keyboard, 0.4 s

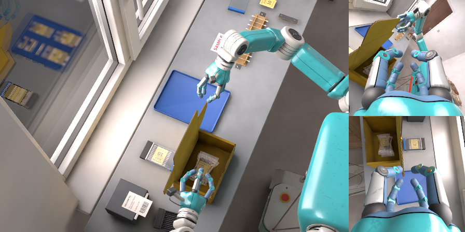R 65 1578 766, -40 78 -48, -36 35 86, 29, tips 0 -21 123, 21 0 123, 0 21 123, -21 0 123. L 34 1496 458, 28 18 94, 6 -98 17, 28, tips 0 21 123, 21 0 123, 0 -21 123, -20 0 123. Base. Camera 1808, -3 92 40, 100 3 0

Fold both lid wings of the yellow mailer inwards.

R> x1 L> a24 f43 s11 k10 e8 j29 x1
